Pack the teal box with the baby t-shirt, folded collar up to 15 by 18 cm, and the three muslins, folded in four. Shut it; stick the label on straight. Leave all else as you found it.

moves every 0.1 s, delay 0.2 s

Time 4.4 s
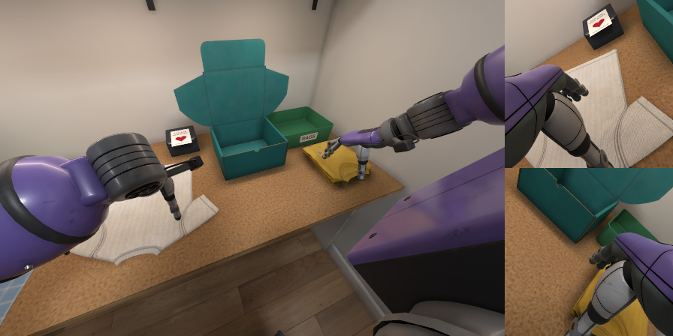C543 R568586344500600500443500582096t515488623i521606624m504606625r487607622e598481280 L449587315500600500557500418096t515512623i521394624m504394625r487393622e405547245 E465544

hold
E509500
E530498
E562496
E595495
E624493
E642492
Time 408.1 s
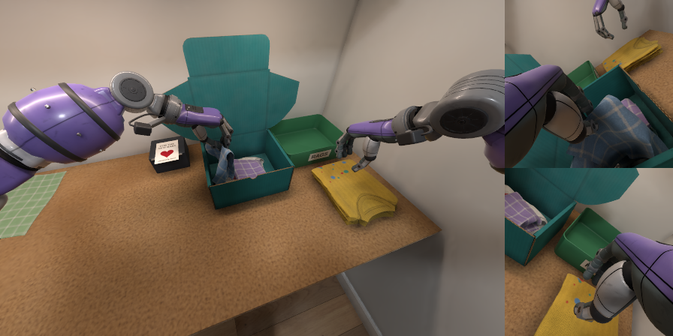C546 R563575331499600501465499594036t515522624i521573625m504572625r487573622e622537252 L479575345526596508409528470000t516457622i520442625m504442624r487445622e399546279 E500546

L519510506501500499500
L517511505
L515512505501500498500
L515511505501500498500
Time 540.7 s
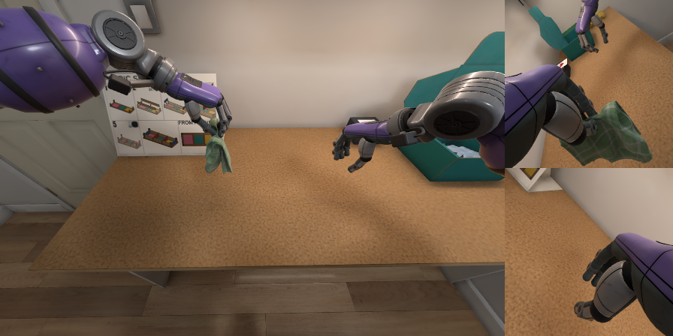C546 R561576331500600501465499594032t515523624i521570625m504570625r487571621e621536253 L477558340515599504403516484000t516458621i521442624m504443624r487445621e400522282 E500546

L497482502501492490500
L498488501501494493500e492498491
L500494501
hold
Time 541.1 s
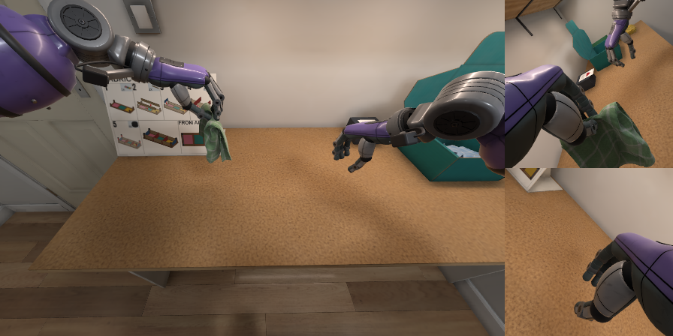C546 R561576331500600501465499594032t515523624i521570625m504570625r487571621e621536253 L476549341531595510409532472000t516458621i521442624m504443624r487445621e394524276 E500546

L500501500500500499500
hold
hold
hold
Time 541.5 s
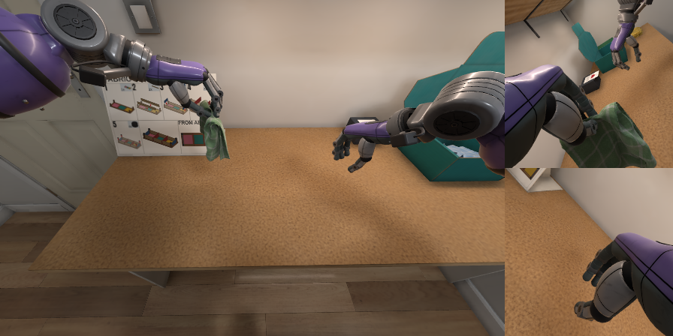C546 R561576331500600501465499594032t515523624i521570625m504570625r487571621e621536253 L476548341533594511411535471000t516458621i521442624m504443624r487445621e393523275 E500546

hold
hold
hold
hold
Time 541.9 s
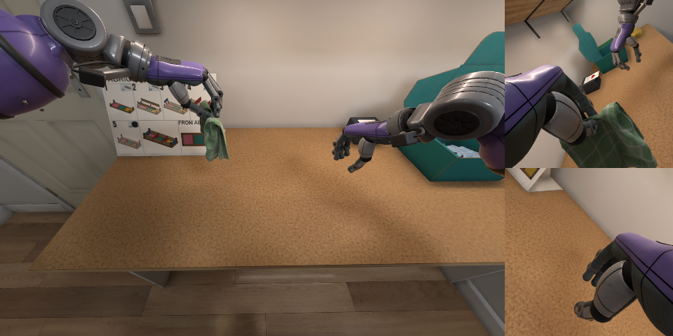C546 R561576331500600501465499594032t515523624i521570625m504570625r487571621e621536253 L476548341533594511411535471000t516458621i521442624m504443624r487445621e393523275 E500546

hold
hold
B500499500
B501497499
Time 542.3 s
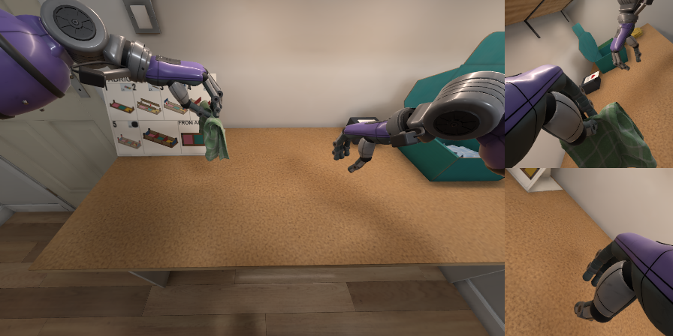C546 R561576331500600501465499594032t515523624i521570625m504570625r487571621e621536253 L476548341533594511411535471000t516458621i521442624m504443624r487445621e393523275 E500546

B502495498
B502493498
B503490497
B504487497
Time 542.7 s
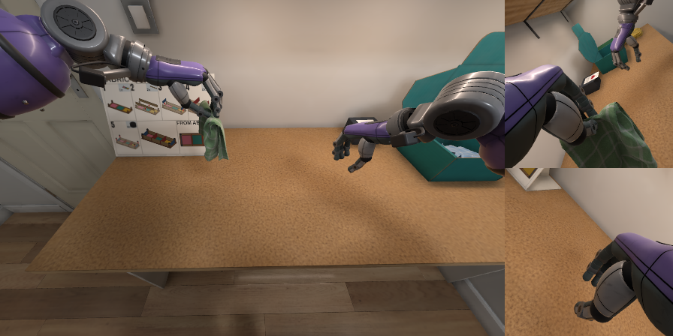C546 R561576331500600501465499594032t515523624i521570625m504570625r487571621e621536253 L476548341533594511411535471000t516458621i521442624m504443624r487445621e392523274 E500546

B505485496
B505483495
B506481494
B507478494
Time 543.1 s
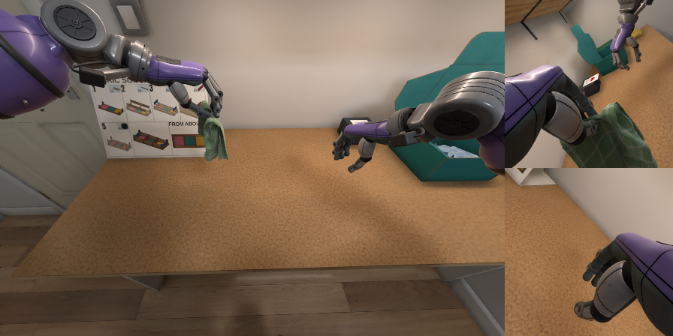C546 R561576331500600501465499594032t515523624i521570625m504570625r487571621e620536253 L476548341533594511411535471000t516458621i521442624m504443624r487445621e392523274 E500546

B507477493
B508474493
B508473492
B509471492
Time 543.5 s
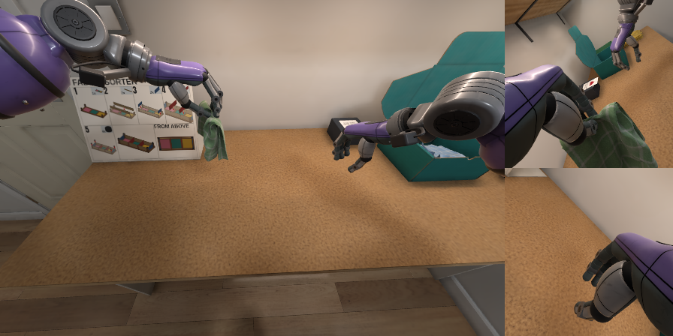C546 R561576331500600501465499594032t515523624i521570625m504570625r487571621e620536253 L476548341533594511411535471000t516458621i521442624m504443624r487445621e391523274 E500546

B509469491
B510467491
B510466490
B511465490
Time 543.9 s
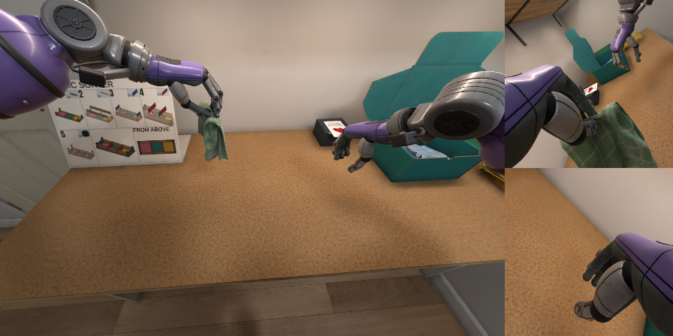C546 R561576331500600501465499594032t515523624i521570625m504570625r487571621e620536253 L476548341533594511411535471000t516458621i521442624m504443624r487445621e391523274 E500546

B511463489
B512462489
B512461489
B512460489
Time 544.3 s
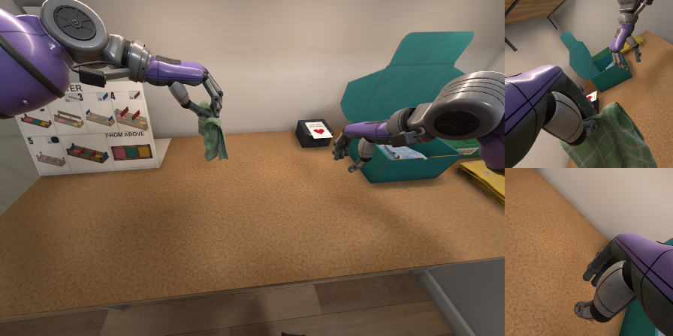C546 R561576331500600501465499594032t515523624i521570625m504570625r487571621e619536253 L476548341533594511411535471000t516458621i521442624m504443624r487445621e391523273 E500546

B512459488
B512459488
B512459488
B513458488
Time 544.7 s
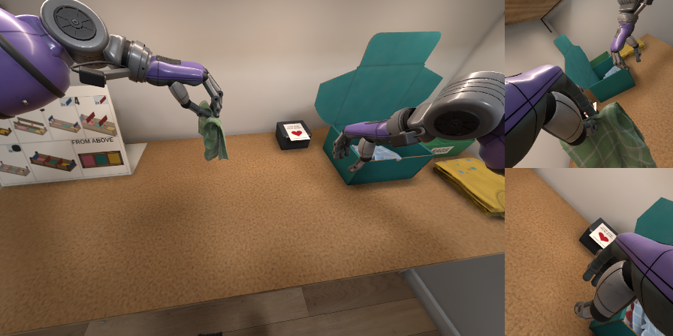C546 R561576331500600501465499594032t515523624i521570625m504570625r487571621e619536253 L476548341533594511411535471000t516458621i521442624m504443624r487445621e390523273 E500546

B513459488
B513458488
B512459489
B512459489
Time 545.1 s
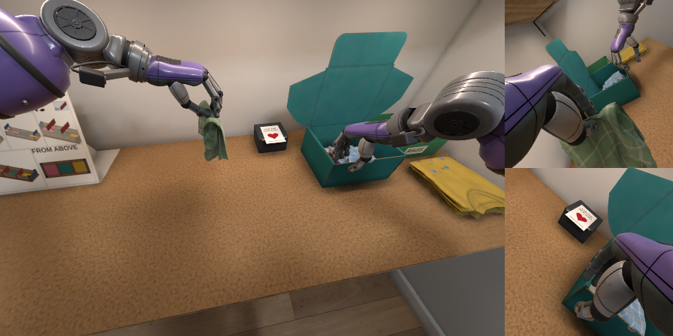C546 R561576331500600501465499594032t515523624i521570625m504570625r487571621e619536253 L476548341533594511411535471000t516458621i521442624m504443624r487445621e390523273 E500546

B512460488
B512460488
B512461489
B512461489
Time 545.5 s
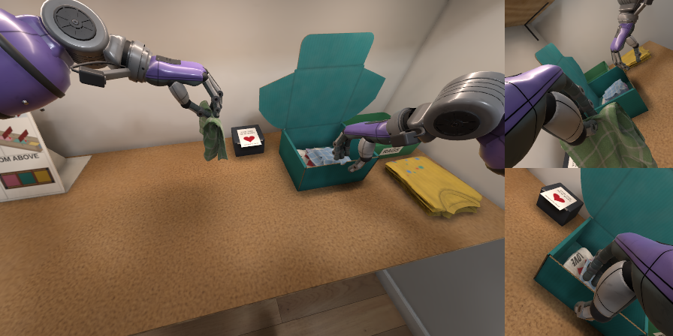C546 R561576331500600501465499594032t515523624i521570625m504570625r487571621e619536253 L476548341533594511411535471000t516458621i521442624m504443624r487445621e390523273 E500546

B511462489
B511464490
B511465490
B510467490
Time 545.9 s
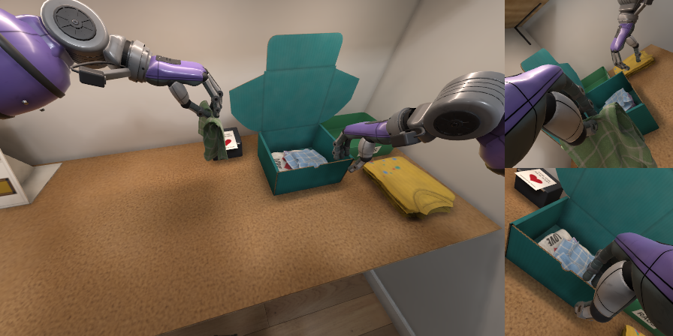C546 R561576331500600501465499594032t515523624i521570625m504570625r487571621e619536253 L476548341533594511411535471000t516458621i521442624m504443624r487445621e390523273 E500546

B510468491
B509470492
B508472492
B508474492
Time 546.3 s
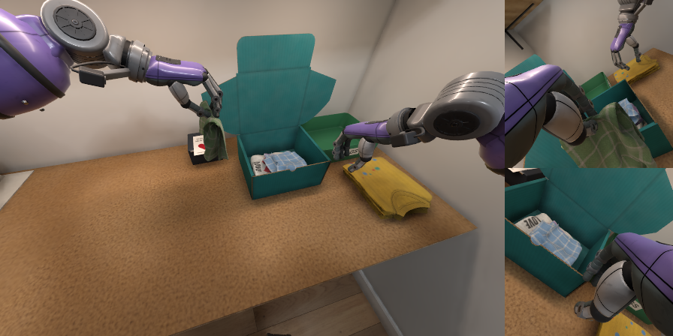C546 R561576331500600501465499594032t515523624i521570625m504570625r487571621e619536253 L476548341533594511411535471000t516458621i521442624m504443624r487445621e391523274 E500546

B508476493
B507478494
B506480494
B505482495
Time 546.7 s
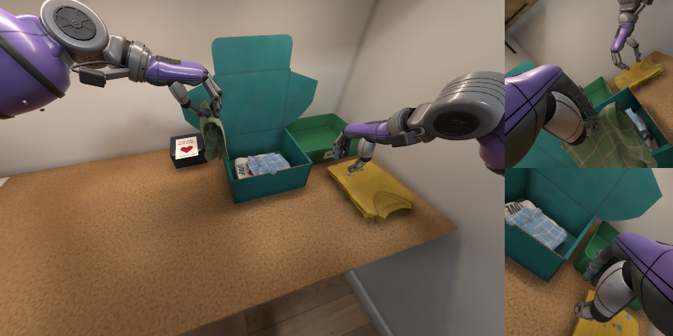C546 R561576331500600501465499594032t515523624i521570625m504570625r487571621e620536253 L476548341533594511411535471000t516458621i521442624m504443624r487445621e391523274 E500546

B505484495
B504487496
B504489497
B503491498
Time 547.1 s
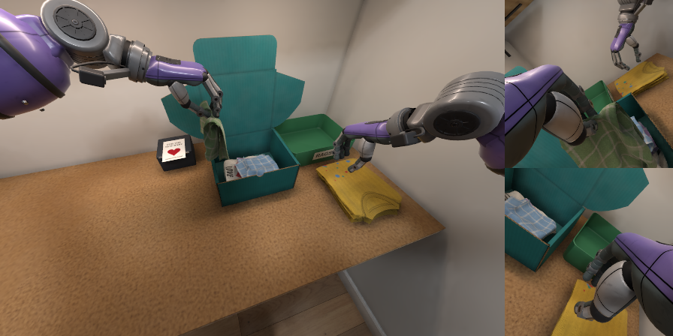C546 R561576331500600501465499594032t515523624i521570625m504570625r487571621e620536253 L476548341533594511411535471000t516458621i521442624m504443624r487445621e392523274 E500546

B502494498
B501497499
hold
hold
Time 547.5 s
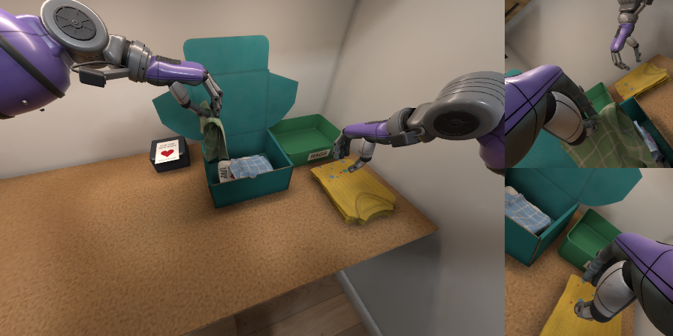C546 R561576331500600501465499594032t515523624i521570625m504570625r487571621e621536253 L476548341533594511411535471000t516458621i521442624m504443624r487445621e392523274 E500546

hold
hold
hold
hold
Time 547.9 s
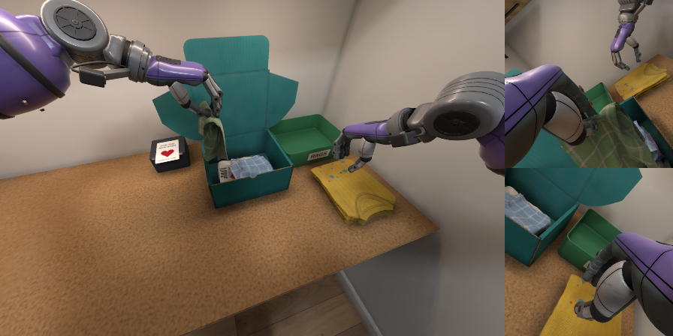C546 R561576331500600501465499594032t515523624i521570625m504570625r487571621e621536253 L476548341533594511411535471000t516458621i521442624m504443624r487445621e393523275 E500546

hold
hold
hold
hold
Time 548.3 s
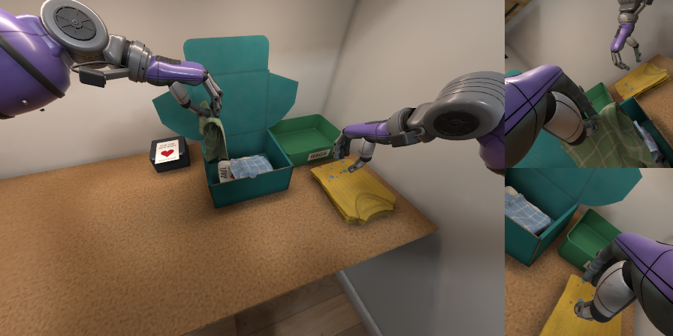C546 R561576331500600501465499594032t515523624i521570625m504570625r487571621e621536253 L476548341533594511411535471000t516458621i521442624m504443624r487445621e393523275 E500546

hold
hold
hold
hold
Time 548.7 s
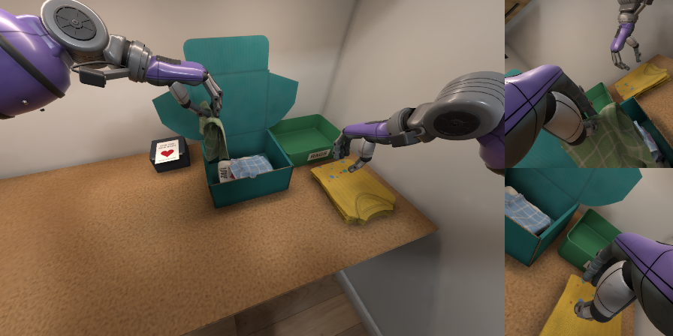C546 R561576331500600501465499594032t515523624i521570625m504570625r487571621e621536253 L476548341533594511411535471000t516458621i521442624m504443624r487445621e393523275 E500546

hold
L501505502
L502511504500500501500
L502517505
L502521506499500502500
L501523505
L500522504500501502500
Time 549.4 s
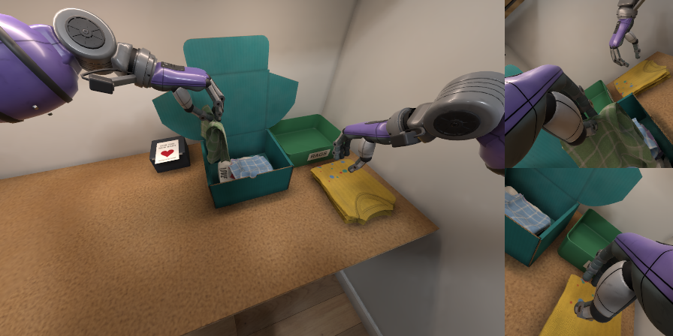C546 R561576331500600501465499594032t515523624i521570625m504570625r487571621e621536253 L477552342532594511411534471000t516458621i521442624m504443624r487445621e393525276 E500546

L498522504499501504500
L498521503498500506500e504499504
L498522501498500507500
L497522501498500508500
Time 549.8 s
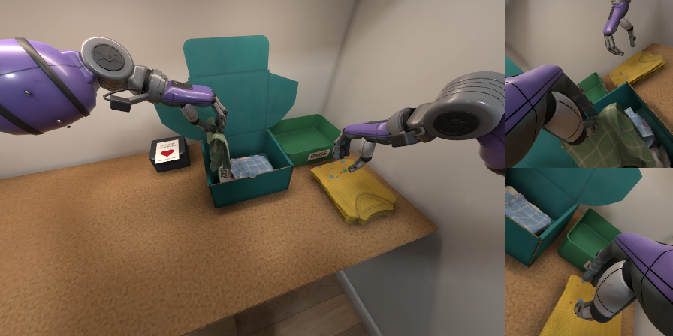C546 R561576331500600501465499594032t515523624i521570625m504570625r487571621e621536253 L476562344529595509409530471000t516458621i521442624m504443624r487445621e395528278 E500546

L499523501498500508500
L503521502498500506500
L508519503498500505500
L513514505
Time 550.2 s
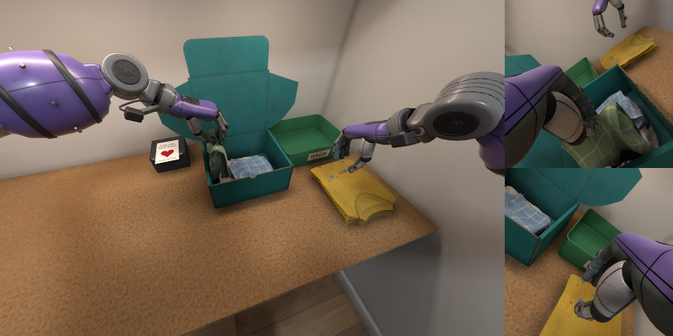C546 R561576331500600501465499594032t515523624i521570625m504570625r487571621e621536253 L475572345518598506407519470000t516458621i521442624m504443624r487445621e397528280 E500546

L518509506
L521507507e514498511
L521507507
L521508507
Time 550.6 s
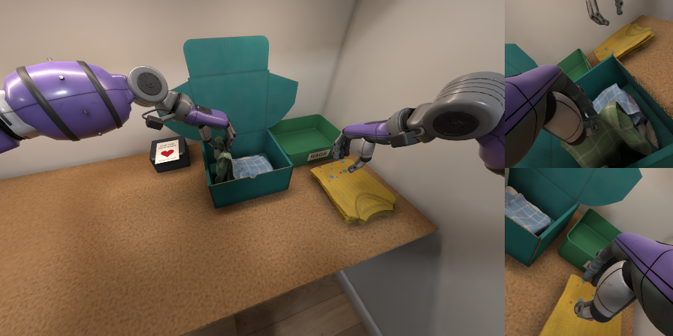C546 R561576331500600501465499594032t515523624i521570625m504570625r487571621e621536253 L480578347514599504406515470000t516458621i521442624m504443624r487445621e402530284 E500546

L520510505
L520510506
L518512506501500498500
L517513506501500497500
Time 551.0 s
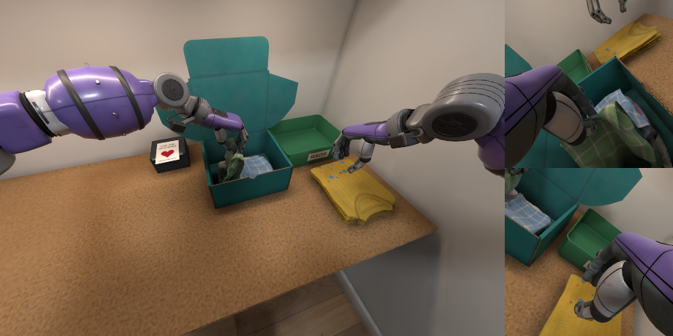C546 R561577331500600501465499594032t515523624i521570625m504570625r487571621e621536253 L489582350514599504406515470000t516458621i521442624m504443624r487445621e409531289 E500546

L516514505502500497500
L515514504502500497500
L512513503501499497500
L507509503
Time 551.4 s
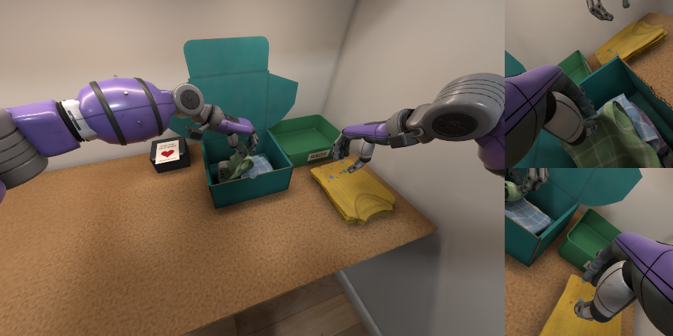C546 R561576331500600501465499594032t515523624i521570625m504570625r487571621e621536253 L497587352517598505406518470000t516458621i521442624m504443624r487445621e414535292 E500546

L503505502501500499500
hold
hold
hold
